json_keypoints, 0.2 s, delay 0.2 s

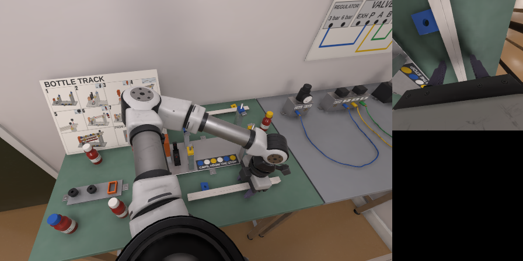R 469 -240 18, 0 17 -99, -100 1 0, 57. Base. Camera 246 -16 624, 64 -14 -75, -21 -98 0
{"arm": {"points": [469.4, -260.2, 136.5, 507.6, -240.4, 18.1, 430.9, -239.4, 18.4]}, "base": [0.0, 0.0, 0.000]}

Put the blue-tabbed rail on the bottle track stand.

{"arm": {"points": [469.3, -260.1, 136.5, 479.8, -239.9, 18.2, 458.4, -239.6, 18.3]}, "base": [0.0, 0.1, 0.000]}
